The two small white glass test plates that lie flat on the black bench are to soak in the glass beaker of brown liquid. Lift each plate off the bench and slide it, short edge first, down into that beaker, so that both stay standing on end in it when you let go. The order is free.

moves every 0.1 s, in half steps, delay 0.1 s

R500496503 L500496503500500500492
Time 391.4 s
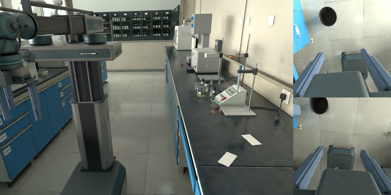C520 R378559399500600500400500505080e372496424 L409559378500600500400500506080e411496404

L518496503500494497500
L545496503502484493500
L575496506502472490500
L597494508502464487500
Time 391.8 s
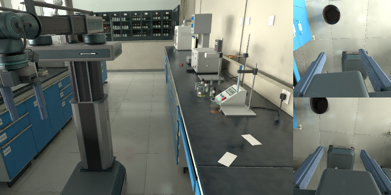C520 R378559400500600500400500505080e372496424 L416559378503600501400503497072e414496403

L608494511502460485500
L610492513504458483500
L611490514504458483500
L610490515501458483500
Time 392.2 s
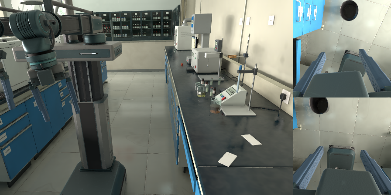C520 R379559400500600500400500505080e372496424 L440559380513599506407514467072e429496402

L608488520500458482500
L608488522500460482500
L608486522500460482500
L608486525498458480500
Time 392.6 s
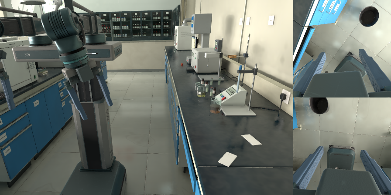C520 R379559400500600500400500505080e372496424 L465557384523597512424526440072e444496402

L607484528498460480500
L606484529498460480500
L603482532496460480500
L603482535496460480500
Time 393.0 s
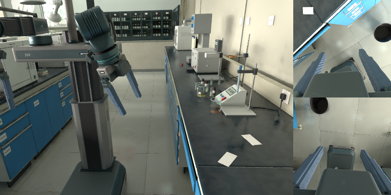C520 R379559400500600500400500505080e372496424 L486555389531593519448533422072e461496402

L602480538496460480500
L602480538496460477500
L601478539496462477500
L599478540494462478500
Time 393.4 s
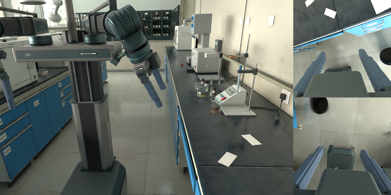C520 R379559400500600500400500505080e372496424 L512552398539588528484536408072e477496404

L598478544493462477500
L598476547494464476500
L598476547494464476500
L596476549493464474500
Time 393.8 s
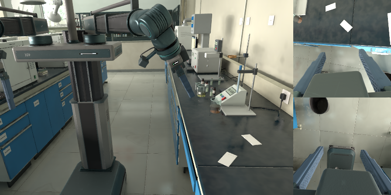C520 R379559400500600500400500505080e372496424 L534548407545582536517532407072e493496407

L594474553493464474500
L593474554493466474500
L593474554492466473500
L591472555492466473500
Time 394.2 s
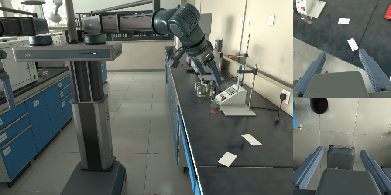C520 R379559400500600500400500505080e372496424 L556544418549575545548520414072e510496412

L584472554493470474500
L575474552494474476500
L561478545496478480500
L543482534497484484500
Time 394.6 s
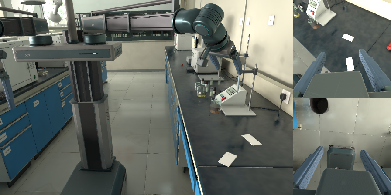C520 R379559400500600500400500505080e372496424 L575539429551568553568505427072e526496417

L526486520498492489500
L508490509499498496500
L498494504
hold
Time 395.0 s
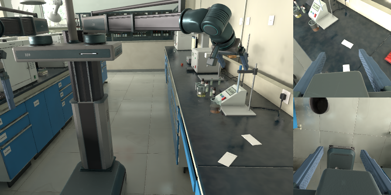C520 R379559400500600500400500505080e371496424 L580538433552566555572500431072e532496419

hold
hold
hold
R497500503 L497498503
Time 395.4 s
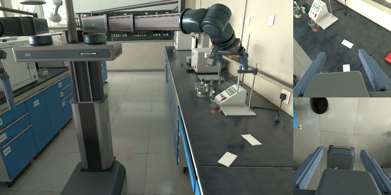C520 R379559400500600500400500505080e372496424 L580538433552566555572500431072e532496419

R497506503e499510498 L497504503e502510499
R497514503e499518498 L497512503e502518499
R498520501e502524499 L498518501e503524497
R498526501e502530499 L498524501e503530497
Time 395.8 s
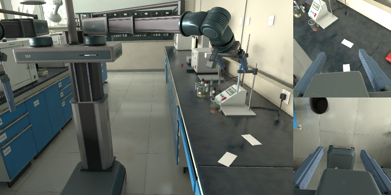C520 R379562400500600500400500505080e371498424 L579541433552566555572500431072e532498419

R497532503e500536500 L498532504e502536499
R497538503e500540500 L498538504e502540499
R497544503e500542500 L497542503e503542500
R498550501e502544499 L497546503e503544500
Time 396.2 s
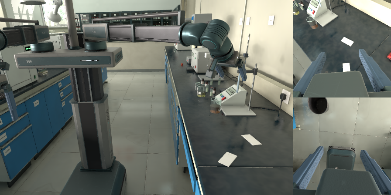C520 R379570399500600500400500505080e371506424 L580549433552566555572500431072e532506419

R498552501e502542499 L497550503e504542502
R498552504e500542500 L497548503e504542499
R498552504e500542500 L497544503e503542497
R498554501e502542499 L498544501e503542497
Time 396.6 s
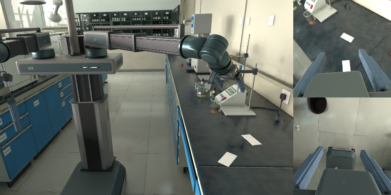C520 R379580400500600500400500505080e371516424 L579560433551567554572500431072e532516420

R498552501e502542499 L498544501e503542497
R497552503e500542500 L497544503e502542499
R497554503e500542500 L498546504e503542500
R497554503e500542500 L497546503e503542500
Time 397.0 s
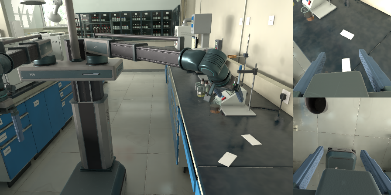C520 R379590400500600500400500505080e372526424 L579570433551567554572500431072e532526420

R498554501e500542500 L498546501e502542499
R498552501e502542499 L498542501e500542497
R498552501e500542500 L497542503e502542499
R498552504e500542500 L497544503e502542499
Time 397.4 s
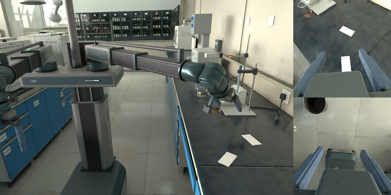C520 R379600399500600500400500505080e371536423 L580580433551567554572500431072e532536420

R498554504e500542500 L497546503e503542500
R498554501e500542500 L500546503e503542500
R498554501e500542497 L500546503e503542500
R498552501e500542500 L497542503e500542497
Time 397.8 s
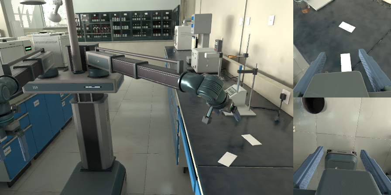C520 R379610399500600500400500505080e372546424 L580590433551567554572500431072e532546420

R497552503e500542500 L497542503e500542497
R497552503e500542500 L498544501e502542499
R498552501e500542500 L498544501e503542497
R498552501e502542499 L497544503e502542499
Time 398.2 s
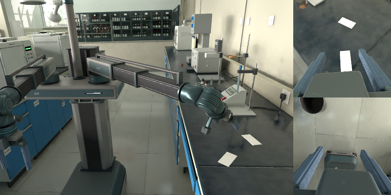C520 R379620400500600500400500505080e371556424 L580600433551567554572500431072e532556420

R498554501e500542500 L497546503e502542499
R497552503e500542500 L498544501e502542499
R497552503e500542500 L498542501e503542497
R498552501e500542500 L497544503e502542499
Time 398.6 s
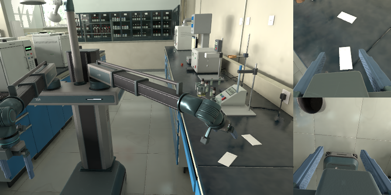C520 R379630400500600500400500505080e371566423 L580610433551567554572500431072e532566420

R498552501e502542499 L497544503e502542499
R500554503e500542500 L498546501e503542500
R500552503e500542500 L498544501e503542497
R498552501e500542500 L500544503e502542499
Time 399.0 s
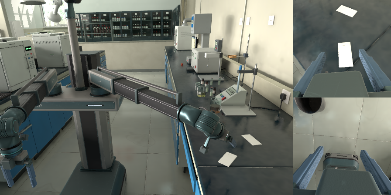C520 R379640400500600500400500505080e371576423 L579620433551567554572500431072e532576420

R498552501e500542500 L498544501e502542499
R498552501e500542500 L498544501e502542499
R498548501e500542500 L497540503e500542497
R497542503e500542500 L497534503e499542496
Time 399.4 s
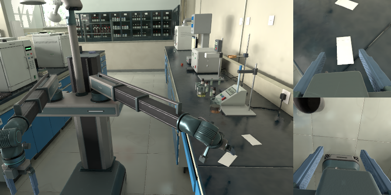C520 R379650399500600500400500505080e372586423 L580630433551567554572500431072e532586420

R497534503e500538500 L498528501e499538496
R498524501e500526500 L498520501e500526497
R498512501e502516499 L498510501e502516499
R498506501e500510500 L497504503e502510499
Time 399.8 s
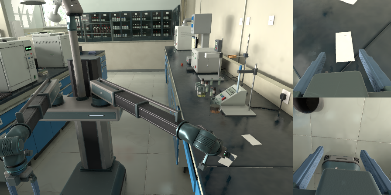C520 R379658400500600500400500505080e371594423 L579636433552565555572500431072e532594419

hold
hold
L498494501500500500492
L501498502498500501500
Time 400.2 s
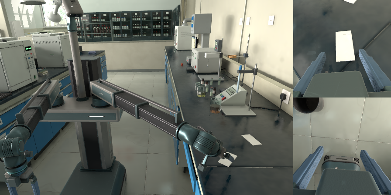C520 R379658399500600500400500505080e371596423 L579637433552565555572500431072e532596419

L503502503497500503500
L504506502495500504500
L504506502494500505500
L503506503494500505500
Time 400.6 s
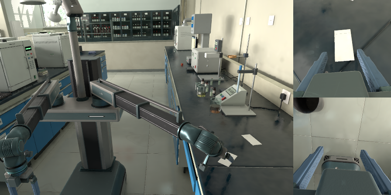C520 R379658399500600500400500505080e371595423 L580639433550568553572500431064e533595420

L501506502494500505500
L501506502494500505500
L503506503494500505500
L503506503494500505500
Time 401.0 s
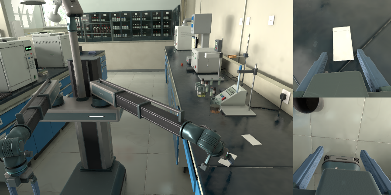C520 R379658399500600500400500505080e371595423 L581641433548572550572501431064e535595421

L501506502494500505500
L501508502494500505500
L500508503491500505500
L498506501493500504500
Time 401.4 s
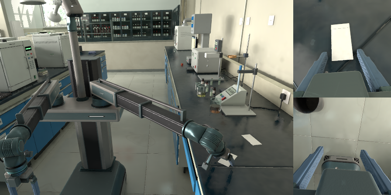C520 R379658399500600500400500505080e371595423 L582644433545576547572500431064e538595423

L498502501495500504500
L498500501
L500498503498500501500
L498498501498500501500
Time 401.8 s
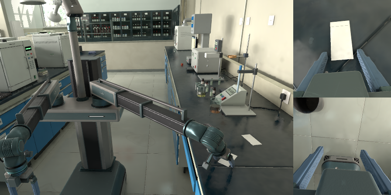C520 R379658399500600500400500505080e371595423 L582645433543579545572500431064e539595425

L498498501498500501500
L498498501498500501500
L498498501498500501500
L498496501500500500500
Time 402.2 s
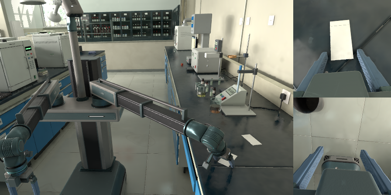C520 R378658400500600500400500505080e371595423 L582646433542579544572500431064e539595425

hold
hold
hold
hold
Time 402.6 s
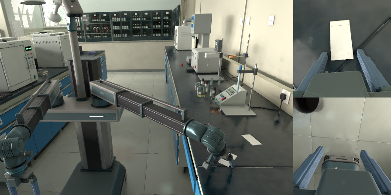C520 R379658399500600500400500505080e372595423 L582646433542579544572500431064e539595425

hold
L498496501500500500476
hold
hold
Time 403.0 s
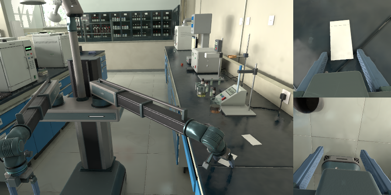C520 R379658400500600500400500505080e372595423 L582646433542579544572500431064e539595425

hold
hold
hold
hold
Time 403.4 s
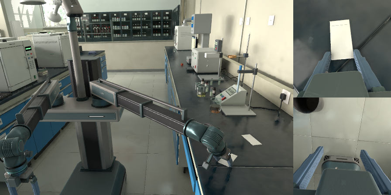C520 R379658399500600500400500505080e371595423 L582646433542579544572500431049e539595425

hold
R498494501 L500492503
R498486501e500490500 L500484503e502490499
R498474501e500478500 L498472501e500478500
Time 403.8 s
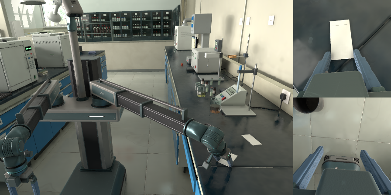C520 R379658399500600500400500505080e371595423 L582645433542579544572500431049e539595425

R498462501e500466500 L497460503e500466500
R498452501e500460500 L497450503e497460497
R497442503e500456500 L498440501e496456495
R497440503e500456500 L498438501e496456493
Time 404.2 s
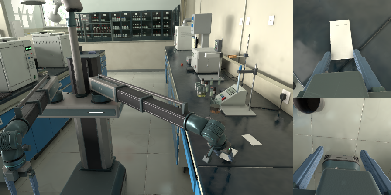C520 R379650399500600500400500505080e371588423 L582637433542579544572500431049e539588425

R498440501e502458499 L498440501e498458494
R500440503e502458499 L498444501e499458498
R500438503e502458499 L498444501e499458498
R498440501e502458499 L498444504e500458500
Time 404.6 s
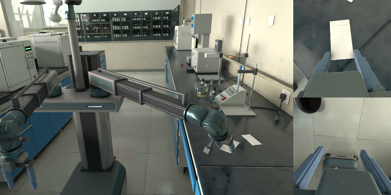C520 R379640400500600500400500505080e371578423 L582627433543578545572500431049e539578424

R498438501e500458497 L498444504e499458498
R498442501e500458500 L498446501e502458499
R498438501e500458500 L498444501e500458497
R498440501e500458500 L498444501e500458497
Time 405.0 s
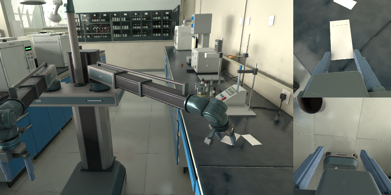C520 R379630399500600500400500505080e371568423 L582617433543578545572500431049e539568425

R497440503e500458500 L498444501e500458497
R497442503e500458500 L497446503e500458500
R498448501e500458500 L497452503e501458502
R498460501e502462499 L500462503e505462503
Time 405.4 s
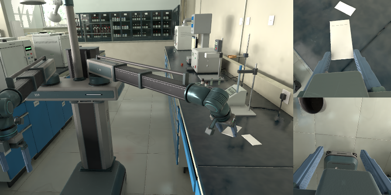C520 R379620399500600500400500505080e371558423 L582607433543578545572500431049e539558425

R498476501e500480500 L500478503e504480502
hold
hold
hold
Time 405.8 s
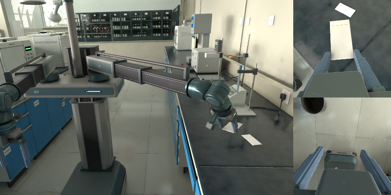C520 R379616399500600500400500505080e371553423 L582604433542579544572500431049e539553425

R498496504
hold
L505494512503506503500
L515494529509518508500
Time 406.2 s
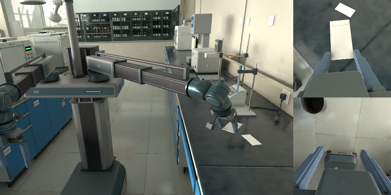C520 R379616400500600500400500505080e371553423 L582604433542579544572500431049e539553425

L528494550515528514500
L538492568520538517500
L542492575523544520500
L542490578526544520500
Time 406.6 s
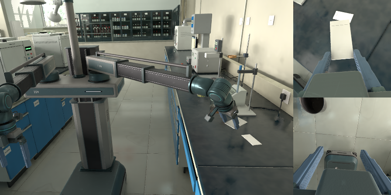C520 R379616400500600500400500505080e371553423 L589603445544579543552517416049e544553434

L542488578527544519500
L542488578526544517500
L540488579526544517500
L537486579529542517500
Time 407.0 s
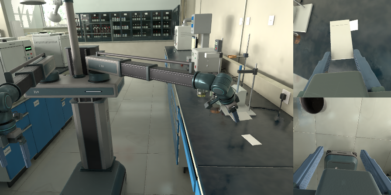C520 R379616400500600500400500505080e371553423 L599602462547577543518540410049e550553450

L535486579530542516500
L533486580530542516500
L532486581531542518500
L530484580531542518500
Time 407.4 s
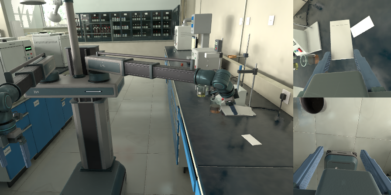C520 R379616400500600500400500505080e371553423 L607600479551574544483559421049e554553465

L529484581531542518500
L525484582531540518500
L523486581533540519500
L522486582534540518500
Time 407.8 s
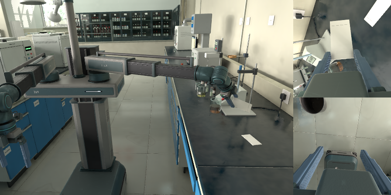C520 R379616400500600500400500505080e371553423 L614598497555570545452571448049e557553480

L519486582534538518500
L516486582534538518500
L513488582534538521500
L510488581534538521500
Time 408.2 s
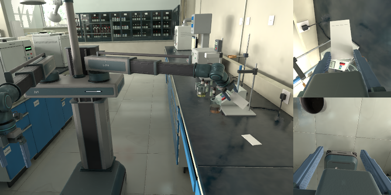C520 R379616400500600500400500505080e371553423 L618596515559567546431571484049e559553496

L509488580534536521500
L506490583534536521500
L503492582533538522500
L500494582533538522500
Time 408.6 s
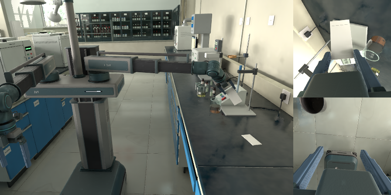C520 R379616400500600500400500505080e371553423 L621595533561565546421557523049e559553511

L496494581534536523500
L493496580534536523500
L492498582531538523500
L489500581530538525500
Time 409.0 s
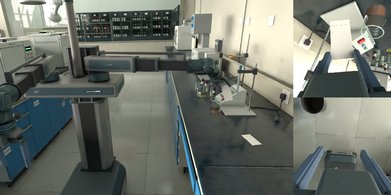C520 R379616400500600500400500505080e371553423 L620595550562565544424533557049e557553527

L485502577528536523500
L483502568527534522500
L484502557522530518500
L487502543515522514500
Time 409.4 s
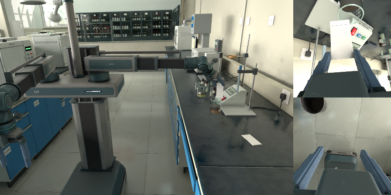C520 R379616400500600500400500505080e371553423 L617596566562567541440507579049e554553543

L491500526508514509500
L495498512
hold
L498496501500500500500
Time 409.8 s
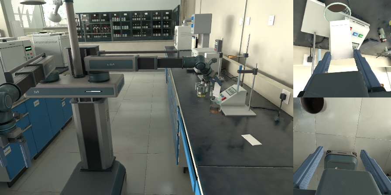C520 R379616400500600500400500505080e371553423 L616596571562568539447499585049e552553549

hold
L500496500
L507496499
L508496501
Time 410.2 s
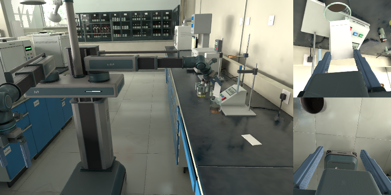C520 R379616400500600500400500505080e371553423 L617596571562568539447499585049e553553549

hold
L498496501
hold
hold
